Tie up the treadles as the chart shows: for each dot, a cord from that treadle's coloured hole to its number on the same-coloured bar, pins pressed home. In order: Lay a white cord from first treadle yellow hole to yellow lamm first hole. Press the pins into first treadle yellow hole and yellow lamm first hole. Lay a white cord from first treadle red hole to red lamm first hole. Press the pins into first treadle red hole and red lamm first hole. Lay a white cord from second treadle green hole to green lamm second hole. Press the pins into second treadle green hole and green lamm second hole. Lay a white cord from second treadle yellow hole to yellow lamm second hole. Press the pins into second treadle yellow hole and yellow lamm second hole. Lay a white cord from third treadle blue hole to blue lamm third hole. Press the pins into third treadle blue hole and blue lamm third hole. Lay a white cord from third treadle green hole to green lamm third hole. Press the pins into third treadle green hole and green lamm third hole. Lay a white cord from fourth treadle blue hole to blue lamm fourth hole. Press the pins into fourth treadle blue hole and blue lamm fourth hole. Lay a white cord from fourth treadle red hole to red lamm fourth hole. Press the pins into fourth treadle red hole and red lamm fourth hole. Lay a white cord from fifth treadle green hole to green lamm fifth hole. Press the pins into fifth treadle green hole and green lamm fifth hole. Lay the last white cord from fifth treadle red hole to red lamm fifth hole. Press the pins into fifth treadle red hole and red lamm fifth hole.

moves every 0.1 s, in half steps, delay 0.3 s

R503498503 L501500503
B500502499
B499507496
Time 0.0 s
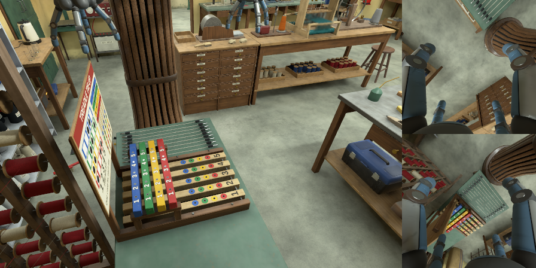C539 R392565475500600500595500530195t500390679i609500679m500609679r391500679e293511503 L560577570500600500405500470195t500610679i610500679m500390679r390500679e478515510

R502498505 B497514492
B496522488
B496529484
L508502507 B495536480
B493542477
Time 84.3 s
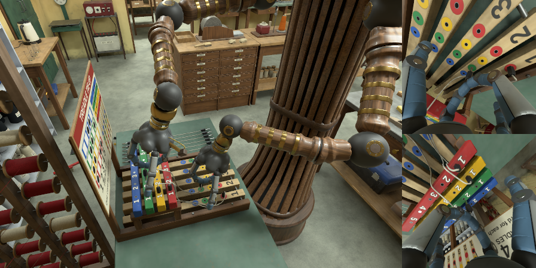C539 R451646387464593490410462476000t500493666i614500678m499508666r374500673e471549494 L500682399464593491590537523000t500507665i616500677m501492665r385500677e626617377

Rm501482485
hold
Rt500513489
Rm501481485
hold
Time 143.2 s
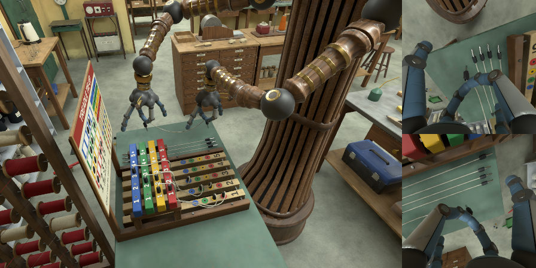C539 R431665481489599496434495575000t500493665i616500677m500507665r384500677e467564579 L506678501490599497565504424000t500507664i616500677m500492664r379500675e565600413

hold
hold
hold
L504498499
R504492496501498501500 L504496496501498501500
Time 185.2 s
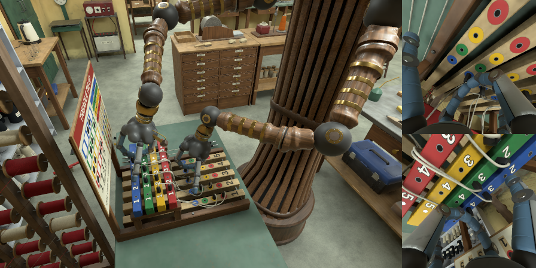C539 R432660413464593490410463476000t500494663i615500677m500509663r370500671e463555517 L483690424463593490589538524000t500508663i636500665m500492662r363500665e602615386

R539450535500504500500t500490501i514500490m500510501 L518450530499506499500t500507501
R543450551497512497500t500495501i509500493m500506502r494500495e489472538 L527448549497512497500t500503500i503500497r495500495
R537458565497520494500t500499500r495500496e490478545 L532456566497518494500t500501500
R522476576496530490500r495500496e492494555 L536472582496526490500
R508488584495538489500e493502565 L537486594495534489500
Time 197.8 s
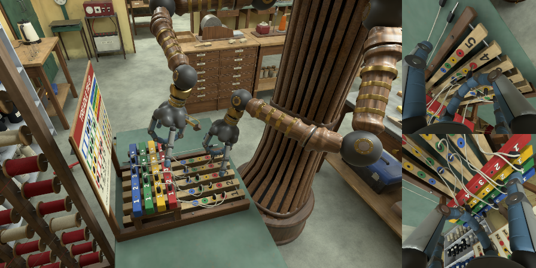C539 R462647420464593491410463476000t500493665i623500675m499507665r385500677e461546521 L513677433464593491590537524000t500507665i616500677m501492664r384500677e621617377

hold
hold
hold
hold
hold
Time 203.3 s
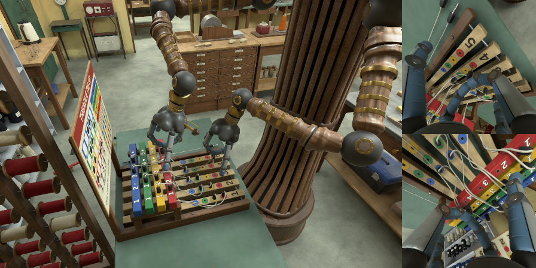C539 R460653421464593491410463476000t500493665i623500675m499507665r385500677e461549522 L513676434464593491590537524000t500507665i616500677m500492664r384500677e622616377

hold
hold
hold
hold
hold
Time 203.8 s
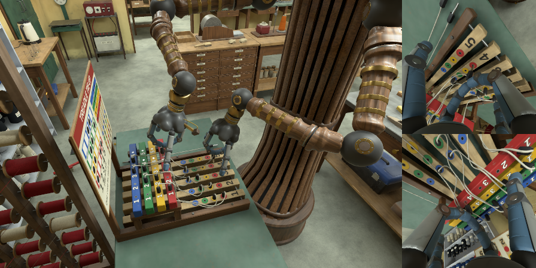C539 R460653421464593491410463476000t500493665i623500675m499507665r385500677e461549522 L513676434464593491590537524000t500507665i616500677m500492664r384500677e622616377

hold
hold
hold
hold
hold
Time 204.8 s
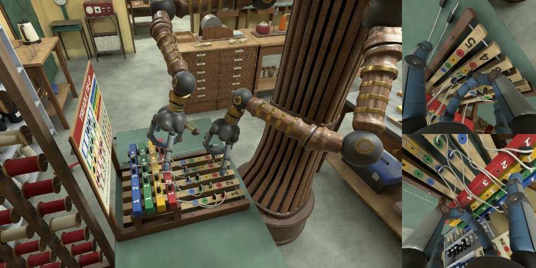C539 R460653421464593491410463476000t500493665i623500675m499507665r385500677e461549522 L513676434464593491590537524000t500507665i616500677m500492664r384500677e622616377

L494510497e496496498
L494512494e496496498
L494512494e497498500
L494510494e497500500
L494508494
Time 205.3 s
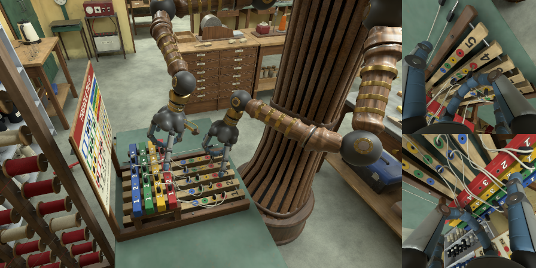C539 R460653421464593491410463476000t500493665i623500675m499507665r385500677e461549522 L512678433464593491590537524000t500507665i616500677m500492664r384500677e621616377

L497510494
L506508500
L511506506
L508504506
hold
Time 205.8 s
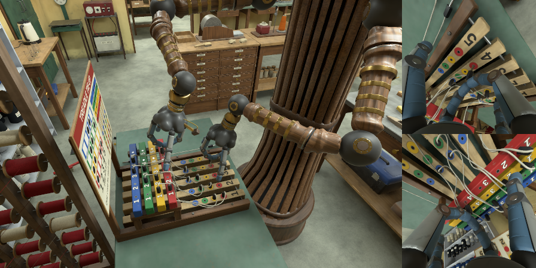C539 R460653421464593491410463476000t500493665i623500675m499507665r385500677e461549522 L510682431464593491590537524000t500507665i616500677m500492664r384500677e621616378

L503498500
L503498500
hold
hold
R503506500 L500498506
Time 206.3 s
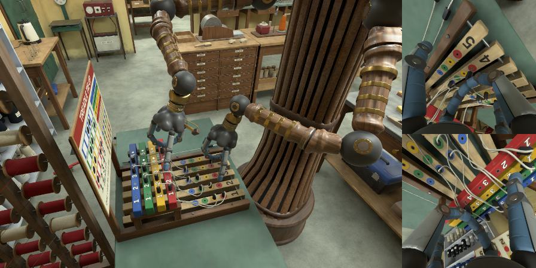C539 R460653421464593491410463476000t500493665i623500675m499507665r385500677e461549522 L511683432464593491590537524000t500507665i616500677m500492664r384500677e622617378

R503516500 L500498508
R503528500 L500506506
R501540501 L500514503
R501538501 L503512497
R500536500t500514488 L504510493
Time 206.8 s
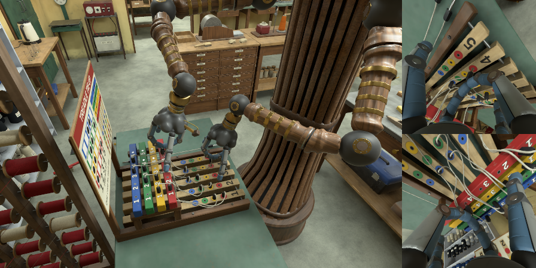C539 R460655421464593490410462477000t500493665i623500675m499508665r385500677e462550521 L511683433464593491590537524000t500507665i616500677m500492664r384500677e621617379

R497526497e505514487 L502514493
Re503504489 L502520496
R497516500 L500528497
L499530499
L500534500
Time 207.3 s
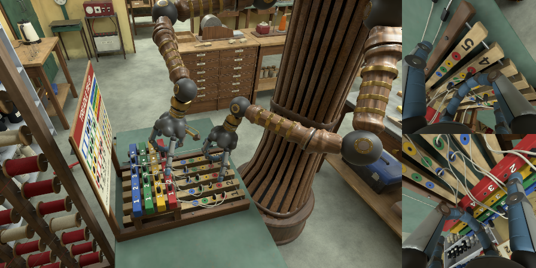C539 R461660421464593490410462477000t500494663i623500675m500508664r385500677e462554521 L512685432464593491590538524000t500507665i616500677m501492664r384500677e622618379

L497528500e497504503
L499518499e497500500
Le497502503
hold
hold
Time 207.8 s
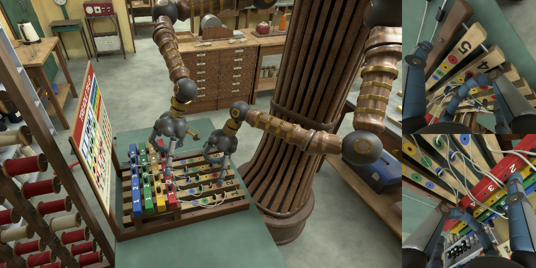C539 R461660421463593490410462477000t500494663i623500675m500508664r385500677e462553520 L512689432463593491589538524000t500506663i616500677m501492663r384500677e623619380

R497514500t500512490i508500495m500480484r497500499 L499514499t500488490i503500499m499520485r497500499
R497510500t500503494i509500494m500491491r486500493 L499510499t500497494i514500492m499509492r486500492
R499498501t500493498i516500489m500504497r481500489 L500500503t500507498i521500487m499496498r476500486
R500484506t500490500i521500484m500509500r479500487 L503486506t500510500i524500484m499492500r481500488
R502464517t500490501m500510501r482500487 L507464519t500510500i518500487m499490501r484500488
R506450530501500499500i510500492r488500491 L510448534t500506501i512500491m500493502r492500492e480492500
R497450547t500498501i504500496m500502501r493500494e491464537 L509450553501500499500t500502500i505500496m500497501r489500490e467494509
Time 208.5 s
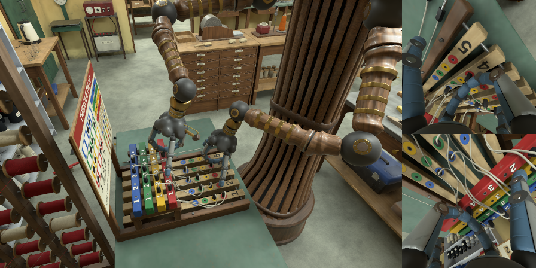C539 R460660421464593490410463476000t500490661i631500669m500509661r370500670e462553521 L512689432464593491590537524000t500510661i631500669m500491661r366500668e623619380

R483462560503500497500t500501500e490466551 L503462567502500496500t500499500e456502523
R466478571506502494500i501500499r498500498e491476561 L492476582503500494500e444508537
R453490578506502492500e494482569 L485490592504500493500r495500496e435512548
R446498585506500492500e497486575 L481498599506500492500r495500496e432512556
R443500588506500492500e498488574 L482502603506502492500e433510561
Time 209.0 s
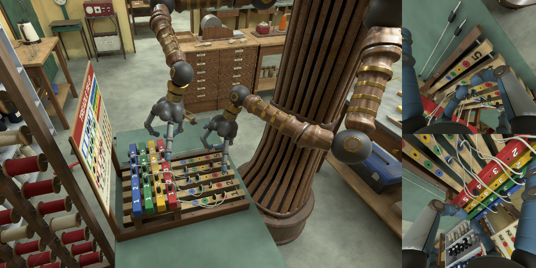C539 R458648433465593492410465476014t500483663i646500658m500517663r355500658e460545531 L513678445465594492590535524015t500517663i645500658m500483663r358500661e617619382

R443500588507502493500e503490569 L483502604506502494500r499500499e435506562
R444500586507502493500e504492565 L485502603506500494500e438502562
R447502586506500492500e507492562 L483502601507500493500e440500565
R444500586506500492500e508492558 L482502600507502493500e442496566
R443500588507502493500e509494553 L482502600506502494500e442492566
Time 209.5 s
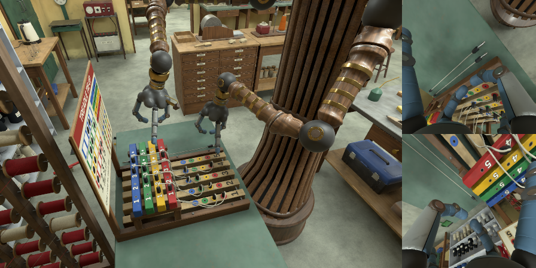C539 R442648457472596498407473475014t500483663i646500657m500517663r354500657e459540553 L507678474473596497593527525014t500517662i645500658m500483663r355500658e598622398

R441502586507502493500e509498547 L481502599507502496500e445488567
R446510579507502493500e508506537 L484504593509502495500e452488562
R449522568507502493500e505516523 L487508582509500495500e459488558
R452542551506500492500e501532504 L491514563509500495500
R452558534507500493500e498546486 L495520547509502495500
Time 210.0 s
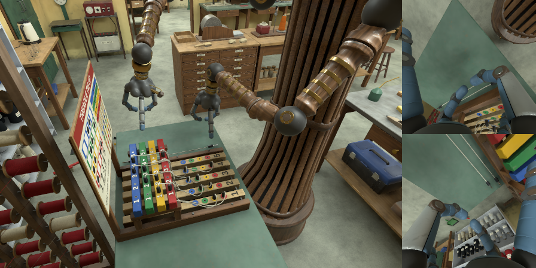C539 R425649481480598503405482474014t500483663i646500657m500517663r354500657e462537570 L502679502481598502595518526014t500517662i645500658m500483663r355500659e581620417

R457576519507502493500e494558464 L499526531507502493500
R460588510506502494500e494568453 L502530520506500494500
R462592506506500494500e496574443 L505532517506500494500
R463592505507500496500e499578435 L505532514507502493500
R466588499506500497500e503578434 L507532510507502493500
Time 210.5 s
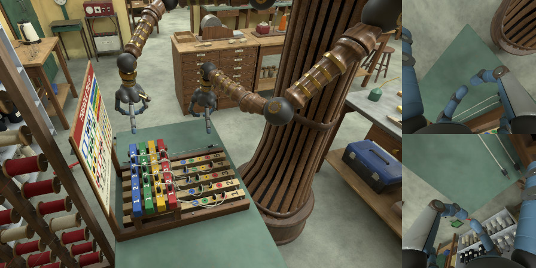C539 R412666492489599509404491474014t500483663i646500658m500517663r354500657e462546570 L500685517488599508596509526014t500517662i645500658m500483663r355500659e574618429

R472580494504500496500e507572429 L508530503507500496500
R482564481 L512528489504500496500
R495550469503500500500 L512526475
R505534462 L514522468
R509522461 L514516465
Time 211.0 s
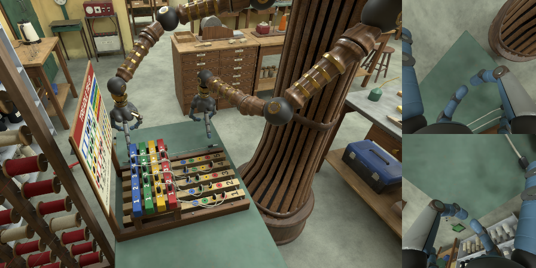C539 R402691493496599514403500474014t500483663i646500658m500517663r354500657e462566554 L501694520495599514597502526014t500517662i645500658m500483663r355500659e575620433

R509512472 L509510472
R506504483 L506506483500500500500
R504500493 L504504493
hold
L503498500500500500500
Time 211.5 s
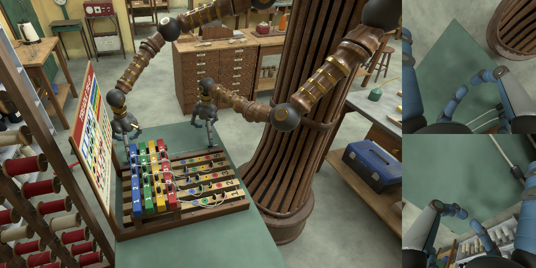C539 R402698484496599516403500474014t500483663i646500658m500517663r354500657e464574542 L504699512495599515597501526014t500517662i645500658m500483663r355500659e581624428

hold
R504496499
hold
R504496499
L503498500
hold
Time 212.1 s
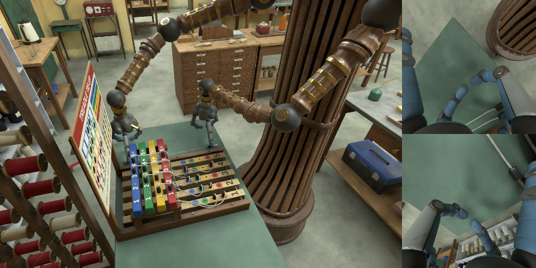C539 R402699484495599515403500474014t500483663i646500658m500517663r354500657e464575541 L504699511495599515597501526014t500517662i645500658m500483663r355500659e581624428

hold
R506508500 L504506499
R508518500500502500500 L504516499
R507520502 L504518499501500499500
R503514503 L503516500
R500508514e503506494 L501508507
R496500531 L500500514
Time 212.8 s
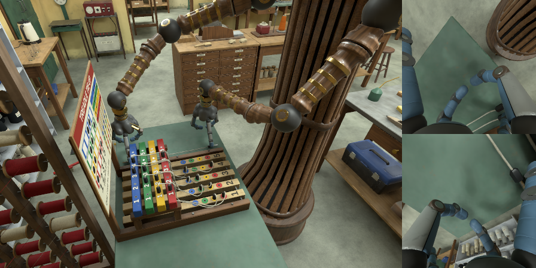C539 R403701483496599515403500474014t500483663i646500658m500517663r354500657e465576540 L504701511496599515597500526014t500517662i645500658m500483663r355500659e582624428

R492496546 L497498520
R490496556 L495498524
R490496556 L495498524
R492494549 L497496520e483486514
R498484527 L500488508
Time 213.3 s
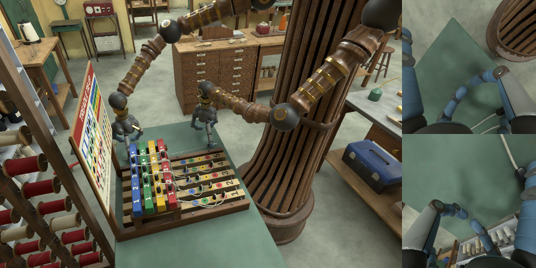C539 R402704490496599515403500475014t500483663i646500657m500517663r354500657e465577544 L503703514496599515597500526014t500517662i645500658m500483663r355500659e580624431

R504474504 L501476499
R507470493500506500500 L504470490499508501500
R509470486497514500500e494488494 L505470485499516501500
R510480482497524500500e496494484 L503482480497524500500
R513492479497530500500e500506480 L502494479497530500500
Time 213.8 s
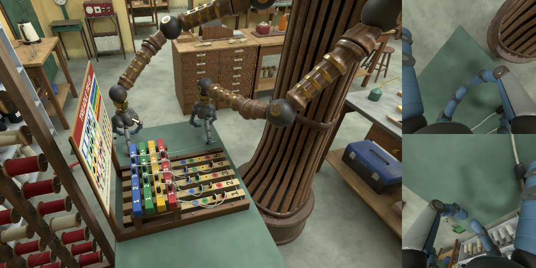C539 R400701499496599515403500475014t500483663i646500657m500517663r354500657e465575552 L502701518496599515597500526014t500517662i645500658m500483663r355500659e578622433

R513498479497532500500e503514480 L503498477497534500500
R512498480494534500500e503514483 L503498475494536500500
R513498479494534500500 L505500476494536500500
R515498481496534501500 L503500477497536500500
R515498481496534501500 L503498477497534500500
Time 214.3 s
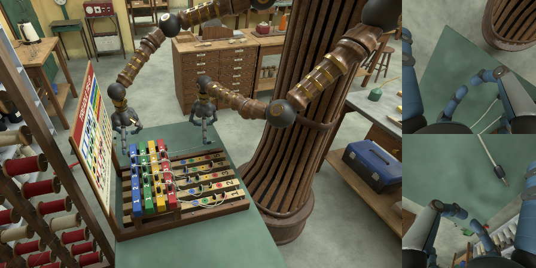C539 R402697495499599513400499498014t500483663i646500657m500517663r354500657e464573551 L502697513499599513600501501014t500517662i645500658m500483663r355500659e576619428

R513498479496532501500 L505498476494534500500
R513498479496532501500 L503500475494536500500e480478488
R513498479496532501500e500506486 L502500476496536501500e482478487
R513498479494534500500 L502498476496534501500e488480490
R515496478494534500500 L505498476497534500500e487482493
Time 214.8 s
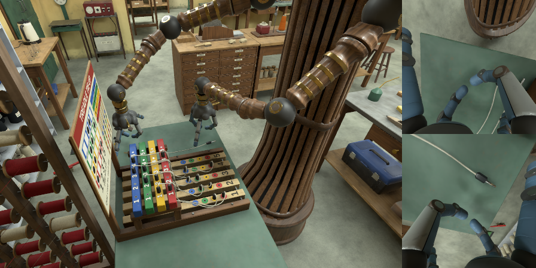C539 R405697489502600509405499530014t500483663i646500657m500517663r354500657e465575550 L503697506502600509594501467014t500517662i645500658m500483663r355500659e573615424

R516498479496532501500 L506500478496534498500
R515498481496532501500 L503500477494536500500
R513498479494534500500 L502498476496536501500
R513498479496534501500 L505500476496534501500
R515498481496532501500 L505498476496534501500
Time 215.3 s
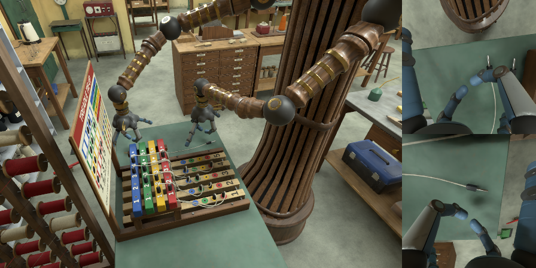C539 R408698483503600504420500560014t500483663i646500657m500517663r354500657e465575550 L503698499504600504578499437014t500517662i645500658m500483663r355500659e570610420

R515498481496532501500e500506492 L505498476496534498500
R513498479496532501500e500504489 L503498477496534498500e486478491
R513498479494532500500e503508492 L503500477496536501500e488478490
R515498481494534500500 L503500477496536501500e492482488
R515498481496532501500 L503500477496534501500
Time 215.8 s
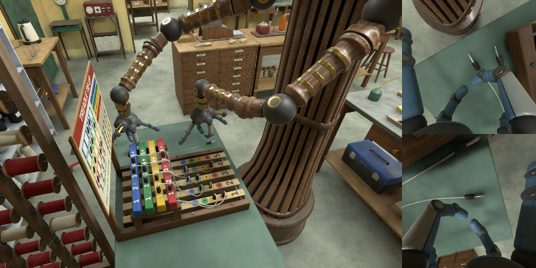C539 R411698477503600499443503582014t500483663i646500657m500517663r354500657e465577550 L504698492504600499552497414014t500517662i645500658m500483663r355500659e569607416

R512496483497526500500 L503498480497526500500
R509496489497518500500 L505498487497518500500
R507498493 L503498494497510500500
R504498499500502500500
L503498500500500500500
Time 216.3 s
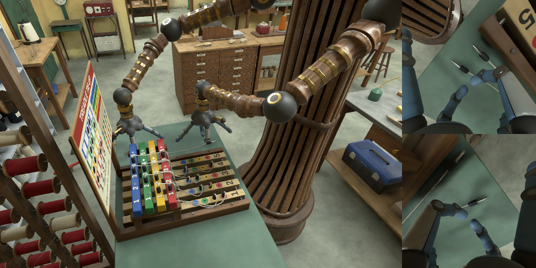C539 R414698471502600494471506595014t500483663i646500657m500517663r354500657e466578551 L504698486502600494522494403014t500517662i645500658m500483663r355500659e567602412

hold
hold
hold
R507508496500508500500 L504508499500504500500
R510520490500516500500 L504520496500510500500
R510532488500518500500 L503534494501510499500
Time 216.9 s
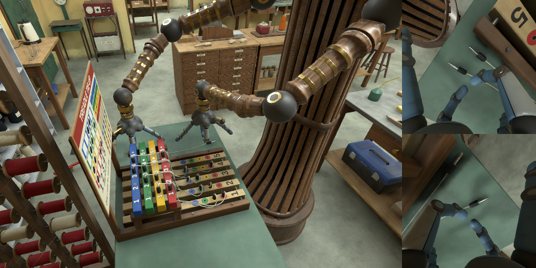C539 R414698470502600494474507596014t500483663i646500657m500517663r354500657e466578551 L504698485502600493517493402014t500517662i645500658m500483663r355500659e567602412

R507538490500516500500e511528468 L503540494501510499500
R507534493500510500500e509524469 L503534497
R503522497e509516480 L503524500
R503510500 L503512500
hold
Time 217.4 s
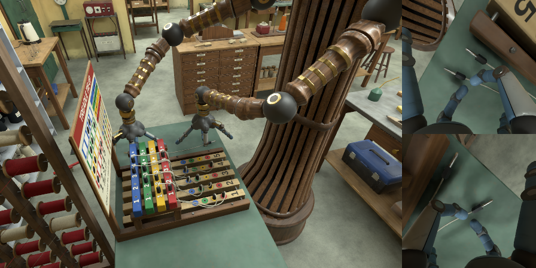C539 R416705468502600493487507599014t500483663i646500657m500517663r354500657e467583547 L504705484503600493510493401014t500517662i645500658m500483663r355500659e567604413

hold
Rm500502501
Rt500503500m500499501 Lt500498500m501502501
Rt500505500m500496501 Lt500495500m500504501
Rt500505500
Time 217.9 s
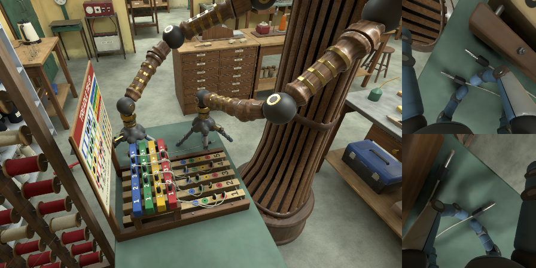C539 R416709468502600493488507599013t500483663i646500657m500515662r354500657e468584545 L504709484502600494509493401013t500517662i645500658m500483662r355500659e568605415

Rt500505500m500496501 Lt500495501m500504501
Rt500505500m500496501 Lt500495500m500504500
Rt500505500m500496501 Lt500495500m500504501
Rt500505500m500496501 Lt500495500m500504501
R503494500t500505500m500494502 L503494500t500495500m500505501
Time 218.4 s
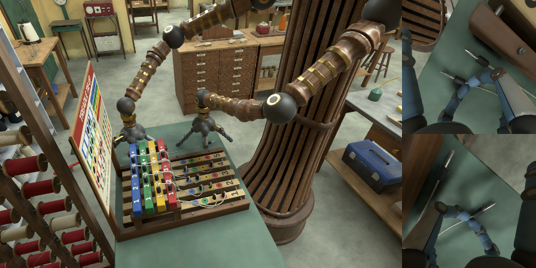C539 R416709468502600493488507599001t500489663i646500657m500511662r354500657e468584545 L504709484502600494509493401003t500511663i645500658m500489662r355500659e568605414

R504488502t500506500m500494501 L503488500t500498499m500501500
R508474506500498500500t500505496i499500501m500494495r501500501 L503476506501498501500t500493494i498500502m500509493r501500500
R515460513501494501500t500511490i494500505m500485487r505500505 L502460514503494503500t500488490i494500505m500517486r504500503e493486493
R525442523506486503500t500516485i493500506m500477480r508500506 L502448526506486503500t500485487i492500506m500522481r507500506e493486493
R536432529507478504500t500516485i492500506m500476480r508500506 L503444533507478504500i492500506r507500506e497494497
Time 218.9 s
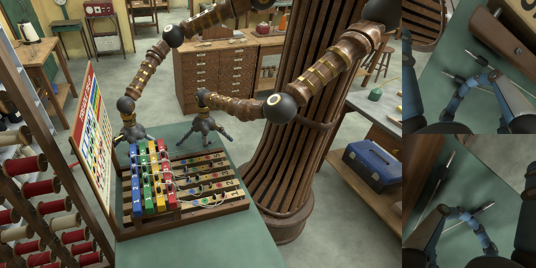C539 R416707468502600493488507599000t500493667i646500657m500508667r354500657e468584546 L504707484502600494509493401000t500508665i645500658m500491665r355500659e568605414

R539424532507472504500t500516486i492500506r508500506 L505444537506472506500i492500506r506500504e500498500
R537416531506470506500i492500506r508500506 L506444536504468507500i492500505m500521482r505500504e500500503
R535410528504468507500i492500505r508500505 L509444533503466509500i492500505r505500503e498502504
R532408522503466506500i492500505r508500505 L511446531501466507500i492500505r506500504e497500506
R528414515501470504500i492500505r508500505 L509452524501470507500i492500504
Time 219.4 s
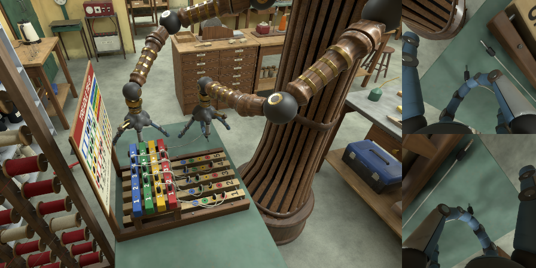C539 R424690475497600498469501595000t500493665i636500665m500507665r364500665e464571559 L504693493498600499529499404000t500507664i635500666m500492664r368500669e567602412

R522424512501474504500i492500505r508500505e498444527 L508460520500476506500i493500504r505500503
R517446509501482501500i491500505r509500505 L508472514500482503500i493500504r503500501
R510468504501488501500r508500504 L507482510500490503500
R506486503i495500502r506500503 Li495500503r502500501
Ri496500502r504500502 L501496501500498500500i495500503r505500502
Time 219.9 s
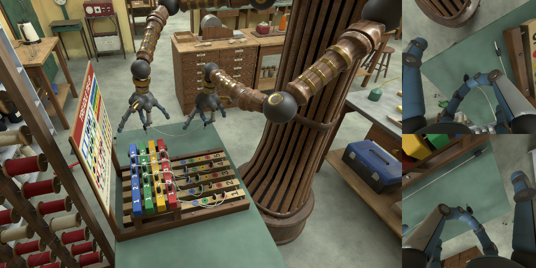C539 R430668480491600497444497583000t500493665i624500673m500507666r376500673e463552572 L506680500492600498554503416000t500507664i623500673m500492664r375500673e567603413

R503496500i496500501r503500501 L503498500
hold
Lr504500502
hold
hold
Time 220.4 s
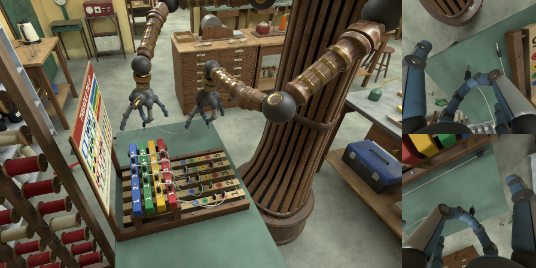C539 R431665481491600497441497581000t500493665i616500677m500507666r384500677e463549573 L506678501491600498557503418000t500507664i616500677m500492664r381500675e567603414

R504494496500498500500 L503496497
R506490492501494501500 L503494492501496501500
R507482485501490504500 L506490483501488504500
R510472476501484504500 L510486476501482504500
R515462466503476506500e492476474 L512482466503476506500
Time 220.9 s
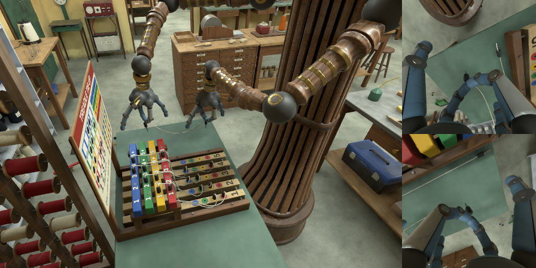C539 R431665480491600497441497580000t500493665i615500677m500507666r385500677e463549573 L506678500491600498558503418000t500507664i616500677m500492664r384500677e567603413

R517456459504472507500e491468467 L515478461504472507500
R518452455504470507500e491468462 L517476457504470507500
R520450454504468507500e491470462 L515474452503468509500
R518452452504468507500e492470460 L515476452503466509500e517506483
R518456452504468507500e494472459 L515478452504466507500e535514470
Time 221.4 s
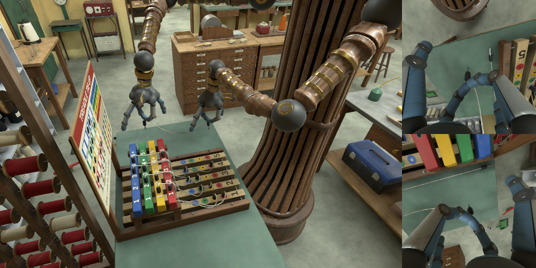C539 R434656472486599497426491566000t500493665i615500677m500507666r385500677e461543568 L508674492486599499573509433000t500507664i616500677m500492664r384500677e574607406

R514460451504468510500e495474457 L511480448504468507500
R514468445504466510500e496480452 L510484444503468509500
R511474439504466507500 L507488438503468509500
R510480438504468507500 L504492435504466507500
R509486439503468509500 L502498435504466507500
